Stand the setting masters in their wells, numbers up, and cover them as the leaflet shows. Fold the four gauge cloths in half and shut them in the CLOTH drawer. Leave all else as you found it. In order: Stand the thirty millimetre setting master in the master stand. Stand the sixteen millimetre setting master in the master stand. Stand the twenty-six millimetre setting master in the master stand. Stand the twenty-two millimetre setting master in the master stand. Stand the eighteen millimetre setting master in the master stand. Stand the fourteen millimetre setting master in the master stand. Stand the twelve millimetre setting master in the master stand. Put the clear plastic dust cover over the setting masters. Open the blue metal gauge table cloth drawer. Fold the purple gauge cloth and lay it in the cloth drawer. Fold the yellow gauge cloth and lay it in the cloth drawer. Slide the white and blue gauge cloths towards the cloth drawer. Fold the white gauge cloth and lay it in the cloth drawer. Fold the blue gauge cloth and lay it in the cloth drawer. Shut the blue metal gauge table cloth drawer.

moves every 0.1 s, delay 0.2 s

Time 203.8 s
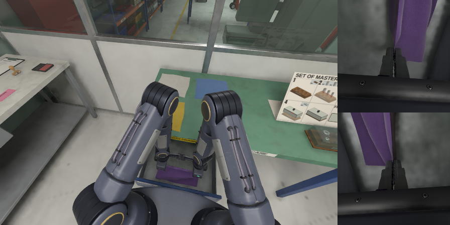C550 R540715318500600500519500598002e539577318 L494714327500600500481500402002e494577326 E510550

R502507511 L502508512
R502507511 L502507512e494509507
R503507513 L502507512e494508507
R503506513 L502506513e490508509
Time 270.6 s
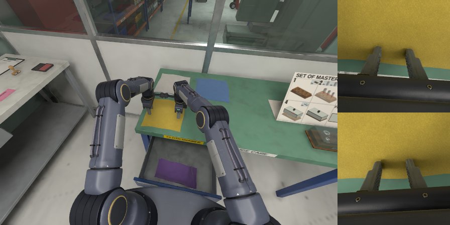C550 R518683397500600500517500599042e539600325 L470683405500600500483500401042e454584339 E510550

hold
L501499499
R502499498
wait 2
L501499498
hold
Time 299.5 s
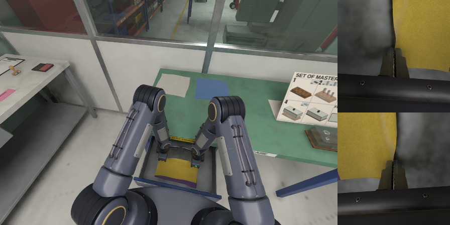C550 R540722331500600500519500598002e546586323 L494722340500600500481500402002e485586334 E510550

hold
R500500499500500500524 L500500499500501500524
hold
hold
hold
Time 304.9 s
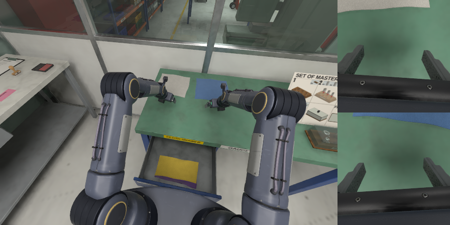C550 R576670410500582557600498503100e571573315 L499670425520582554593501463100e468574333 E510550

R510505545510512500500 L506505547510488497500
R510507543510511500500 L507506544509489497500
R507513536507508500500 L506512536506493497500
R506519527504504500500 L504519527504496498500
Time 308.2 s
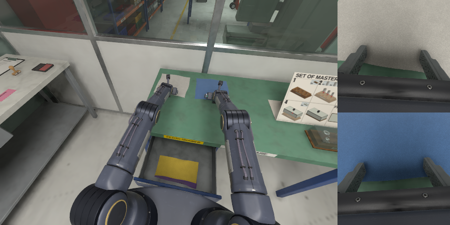C550 R582683439512571570598500483100e563608328 L504683455512571570599500483100e479614342 E510550

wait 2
R499501497 L499503496
R499501494 L498503493
R498501490 L498503489
R497501486 L497503485
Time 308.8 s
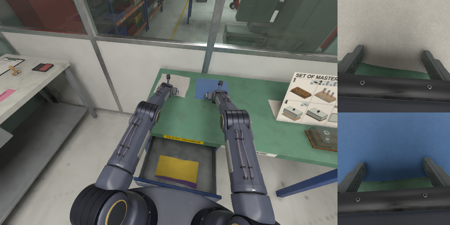C550 R582683438512570570598500483100e562607327 L504683454512570570599500483100e479612342 E510550

R496501484 L497503483
R495501484 L497503482
R495501485 L498503483
R495501485 L498503483
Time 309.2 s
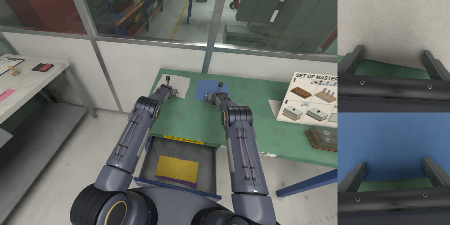C550 R581683434512570570598500483100e562599326 L503683450512570570599500483100e481603340 E510550

R496501485 L498503483
R496501485 L497503483
R496501485 L497503484
R495501486 L497503485
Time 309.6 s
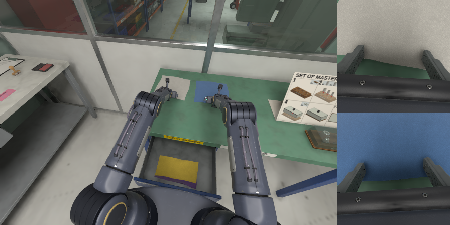C550 R579683429512570570598500483100e561594325 L503683444512570570599500483100e482596339 E510550

R496501488 L497503487
R497501491 L498503489
R498501493 L499503492
L499503494
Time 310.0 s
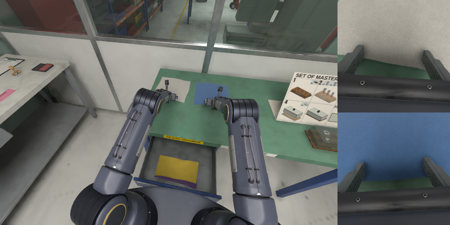C550 R578683424512570570598500483100e560590324 L502683439512570570599500483100e482592337 E510550

hold
hold
hold
R498501495 L499503494
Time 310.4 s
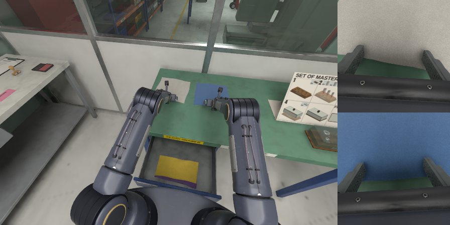C550 R578683424512570570598500483100e560589324 L502683439512570570599500483100e483592337 E510550

R497502492 L498504490
R496502487 L498504486
R495502483 L497504481
R495502480 L497504478
R495502480 L496504478
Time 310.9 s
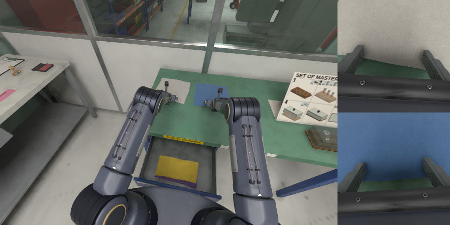C550 R577683420512570570598500483100e560586323 L501683434512570571599500483100e484588336 E510550

R494502480 L496504478
R494502480 L496504478
R494502480 L496504479
R495502481 L497504480
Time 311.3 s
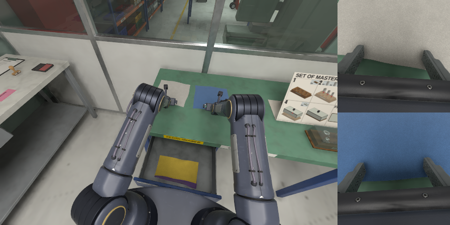C550 R575683412512570570598500483100e559581321 L500683427512570571599500483100e485583333 E510550

R496502484 L497504482
R497502488 L497504486497500501500
R497502491 L498504490
L499504493
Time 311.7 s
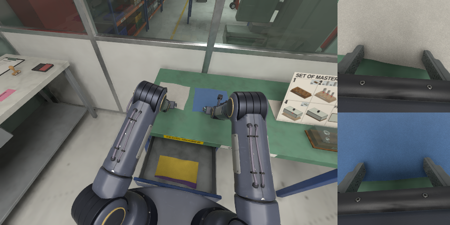C550 R574683407512570570598500483100e558578320 L499683422512570571599500483100e486580331 E510550

hold
hold
R498502496 L499504494
R498502492 L498504490
R496502487 L497504485
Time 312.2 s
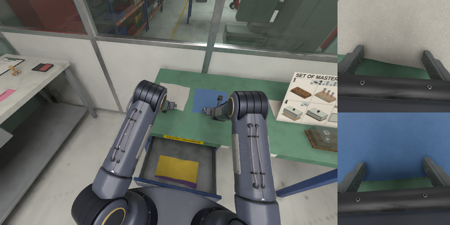C550 R574683406512570570598500483100e558578319 L499683421512571570599500483100e486580331 E510550

R495502481498500500500 L496504479
R494502477 L495504475
R494502476 L495503473
R494502476 L495503473
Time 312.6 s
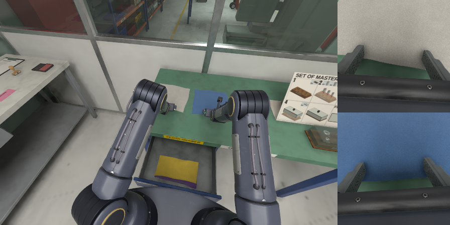C550 R572683401513571570598500483100e557575318 L498683415512570570599500483100e487576329 E510550

R494502476 L496503474
R494502475 L496503474
R494501476 L495503474
R494501476 L495503473
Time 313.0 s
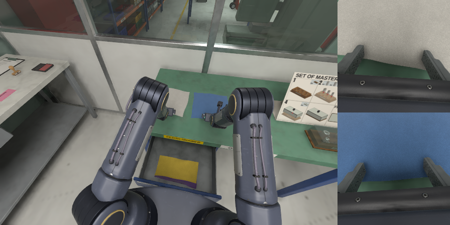C550 R570683392513571570598500482100e556571316 L497683406512571570599500483100e489572326 E510550

R494502476 L495503473
R494502476 L495503473
R494501475 L495503473
R494501475 L495503474
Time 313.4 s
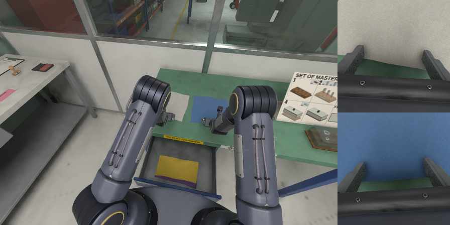C550 R568683382513571570598500482100e555568314 L495683395512571570599500483100e490569323 E510550

R494501476 L495503474
R494501477 L495503473
R494501476498499501500 L495503473
R494501477 L496503474
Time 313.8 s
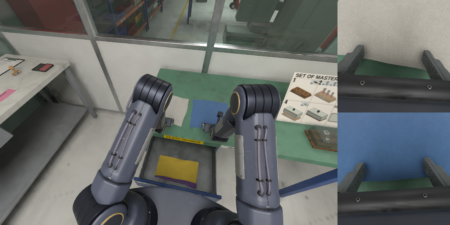C550 R566683373513571570598500482100e555565312 L494683385512571570599500483100e491567320 E510550

R495501478499500500500 L496502475
R495501480 L496503477
R496501484 L497503482
R497501488 L498502486
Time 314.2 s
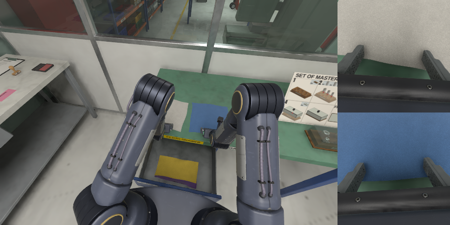C550 R564683365512571569599500483100e554564311 L492683376512571570599500483100e492565318 E510550

R498501492 L498502490
hold
hold
hold
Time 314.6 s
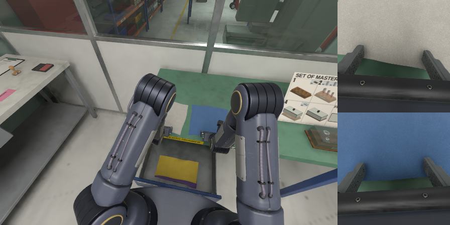C550 R564683362512571569599500483100e554563311 L492683374512571570599500483100e492565318 E510550

R499498498 L499499497
R499495499 L499496498
R500490500 L500491500
R500487501501500500500 L501488501
R500489501 L500490501
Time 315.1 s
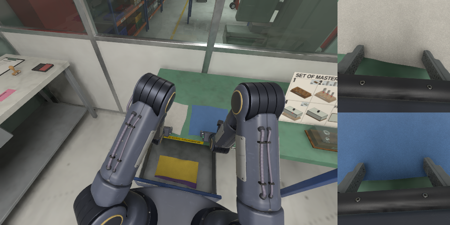C550 R563681362512572569599500483100e554561309 L492682373512572569599500483100e491563316 E510550

R500493501 L500493501
L500496500
hold
R499499499
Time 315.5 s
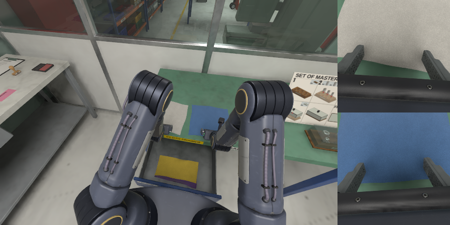C550 R564678363512571569599500483100e554559307 L492678374512572569599500483100e490560315 E510550

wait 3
L500500500
hold
hold
L499500499
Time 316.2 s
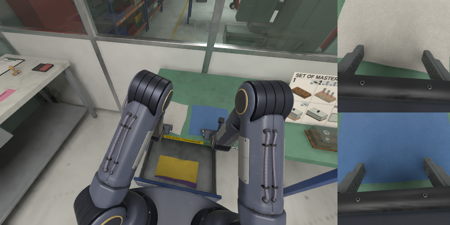C550 R563678363512571569599500483100e554559307 L492678374512572569599500483100e490560315 E510550

hold
hold
R498495502499497499460 L500495502499503501460
R495491505498495498460 L499491504499506502460
R492487508496492497460 L497487507498509504460
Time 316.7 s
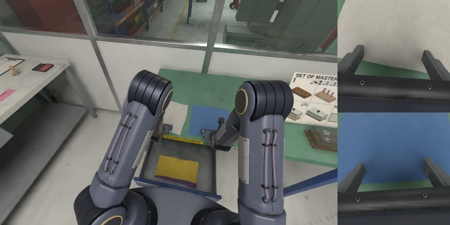C550 R563677363511572569599500485100e554558306 L492678375512572568598501481100e489560315 E510550

R490485509495490497500 L496484508497512505460
R490484510495490497500 L495483509497512505462
R489486509495489496460 L495485508497512505500
R488490509495489496472 L496490508497512505500
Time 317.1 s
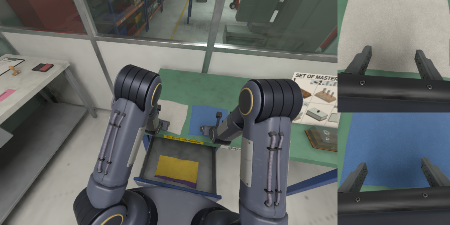C550 R560671367505576565600495498072e554553302 L490672378518576563594506466060e478554314 E510550

R488495508495490497500 L496496507497512505500
R487499507494490497500 L497499507497512506500
R487500506494489496500 L496500507497512506500
R487501506495489496500 L496500507496512506500
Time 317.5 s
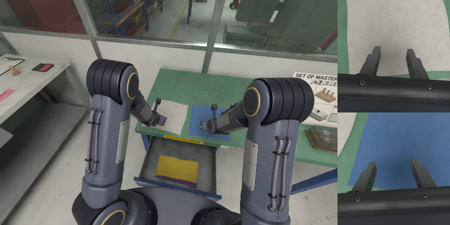C550 R555669371500580560599490512048e554552300 L489669381522580556587511451044e466552316 E510550

R488501506495489497500 L496500506496512505500
R488500506494490497500 L496500506497512505500
R487500506494490497500 L496500507497512506500
R486500506495489497500 L496500507496512506500
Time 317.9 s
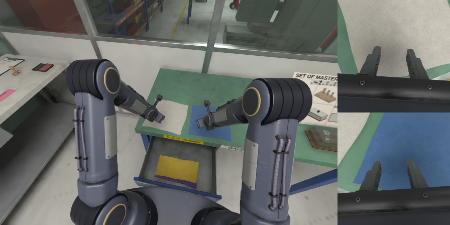C550 R550669374496585553595487529044e555553301 L487670384524584548575515436044e453554319 E510550

R488501505495489497500 L496500506496512505500
R488500506495489496500 L495500506497512505500
R488500506495490496500 L495500506497512505500
R488500506494490497500 L496500506497512506500
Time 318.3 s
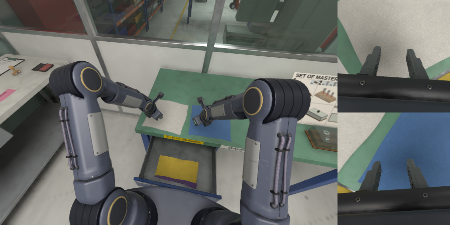C550 R544670376492589544588485545044e556555303 L485670388525589538561517422044e440560322 E510550

R488501505494489497500 L496501506497512506500
R488500505495489497500 L496501506496512505500
R488500505495490497500 L495500506496511505500
R488500506495490497500 L495500506497512506500
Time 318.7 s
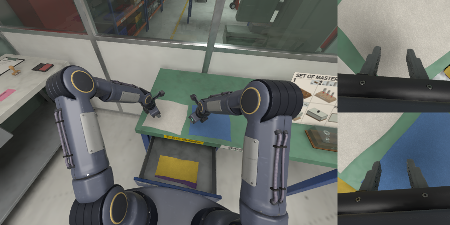C550 R538670380491594534577485562044e557559307 L483670391523593528542517411044e434565325 E510550

R489500506495490496500 L496500507497512506500
R488500506494489496500 L496500507497512506500
R488500506494489497500 L495500507497512506500
R489500505495489497500 L495500506497512506500
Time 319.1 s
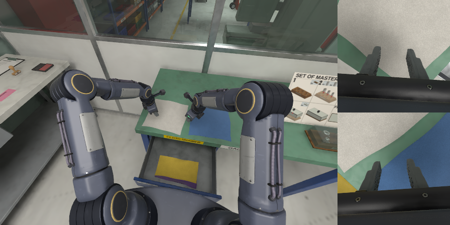C550 R533671382492596526567486573044e556563310 L481671394520596520526515405044e433570329 E510550

R489500505495489497500 L496500506497512505500
R489500505495490497500 L495500507497511505500
R490502506495490496500 L495501507496511506500
R490505506495490496500 L496503506496512506500
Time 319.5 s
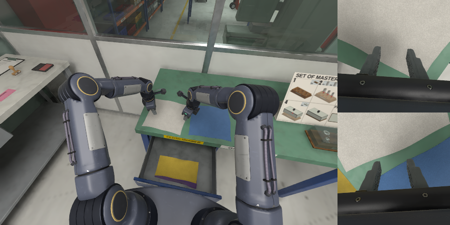C550 R528671385493598516554490584044e554569315 L479671397515598513507512401044e434575332 E510550

R491507506495489497500 L497507507497512506500
R491510507494489497500 L496510507497512506500
R492511507494490497500 L496511507497512506500
R493511506495491497500 L497511507497511505500
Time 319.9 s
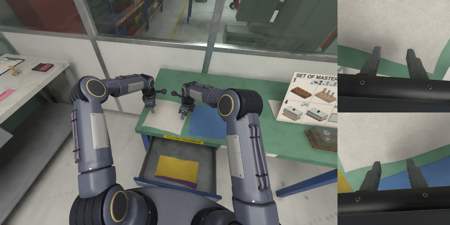C550 R523674389497600506537496593044e549579320 L476674401507600504486505401044e439582336 E510550

R494510504497492497500 L498510505498509505500
R496511502498495498500 L498510502499505503500
R499511501 L500511500
R501507499 L500507500
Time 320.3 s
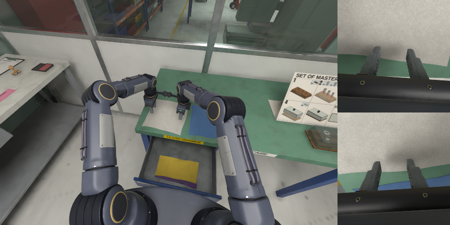C550 R521679391500600500526500596044e545589323 L475679404500600500473500404044e443588339 E510550

hold
hold
hold
hold
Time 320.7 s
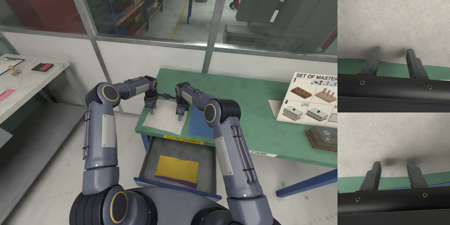C550 R521681391501600500526500596044e545590324 L475681404500600500473500404044e443590340 E510550

hold
L501498498
L502498498
hold
R501499499
hold
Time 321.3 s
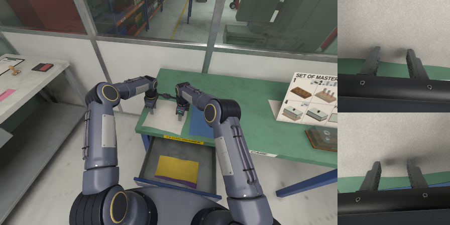C550 R521681391501600500527500596044e545590324 L475681404500600500473500404044e443589340 E510550

hold
R501500498 L501500499
R501502499 L501501499
R502504499501500501500 L502502498
R502505499 L502502498
R502503499 L502501498500500501500
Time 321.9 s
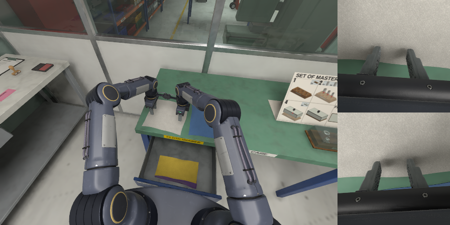C550 R521683391500600500527500596044e545590324 L476682404501600500473500404044e443590340 E510550

R501502499 L502500499
L501500499
hold
hold
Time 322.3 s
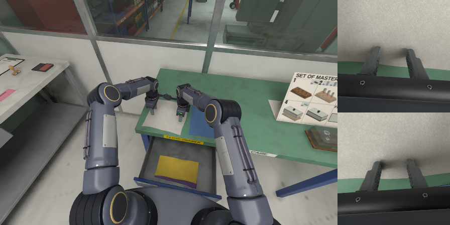C550 R521684391500600500526500596044e545591324 L476683404500600500473500404044e444590340 E510550

hold
R501500499
R501502499
R500503499
R500504499
R500504498
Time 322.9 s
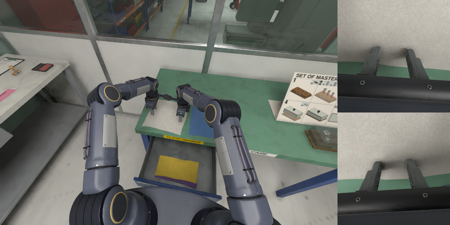C550 R521684391500600500527500596044e545592324 L476683404500600500473500404044e444590341 E510550

hold
hold
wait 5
R500503499500500500493
hold
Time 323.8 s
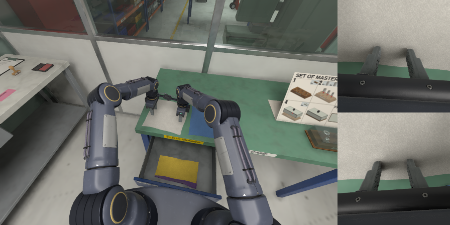C550 R521684392500600500526500596044e545592324 L476683404500600500473500404044e444590341 E510550

hold
R500503498500500500493
R500503498500500500493
R500503498500500501493
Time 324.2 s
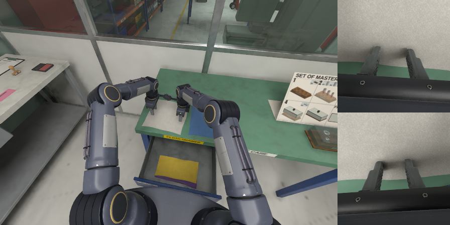C550 R521684392500600500527500596034e545592324 L476683404500600500473500404044e444590341 E510550

R501504498500500501493
R501503498500500500493
R501503498500500500493
R501504498500500500493
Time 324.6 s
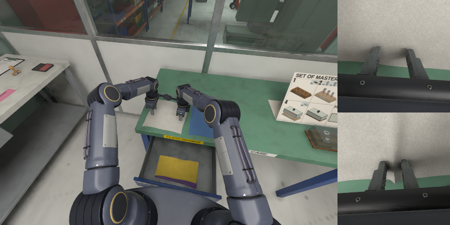C550 R521684392500600500527500596018e545592324 L476683404500600500473500404044e444590341 E510550

R501504498500500500493
R501503498500500500494
L501499499
R501504498500500500497
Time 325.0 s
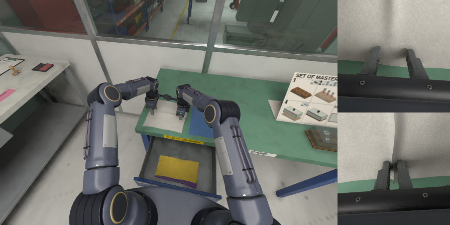C550 R521684392500600500527500596009e545592324 L476683404500600500473500404044e444590341 E510550

hold
R501504498500500500497
hold
hold
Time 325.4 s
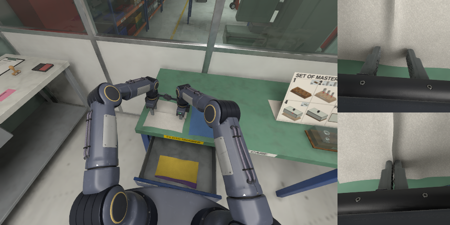C550 R521684392500600501527499596002e545592324 L476683404500600500473500404044e444590341 E510550

R501503497500500500504
hold
hold
R501504498
hold
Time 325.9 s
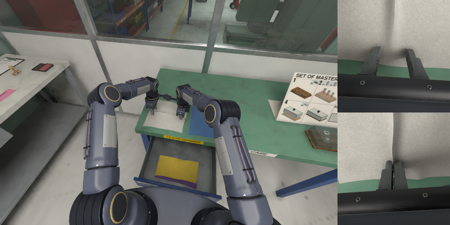C550 R521684392500600501527499596002e545592324 L476683404500600500473500404044e444590341 E510550

hold
L501502499
L501504498501499500500
L501503498
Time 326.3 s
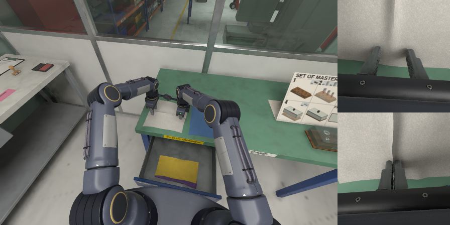C550 R521684392500600501527499596002e545592324 L476683404500600500473500404044e444591341 E510550

hold
hold
L501500499
L501502499
L500502499
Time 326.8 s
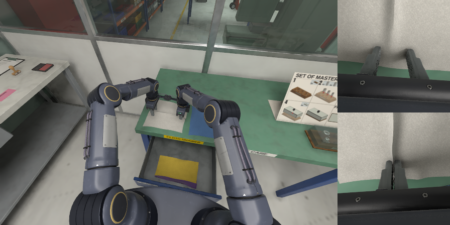C550 R521684392500600501527499596002e545592324 L476684404500600501474500404044e444590341 E510550

L500502499
L500503499
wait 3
L500504499
L500503499
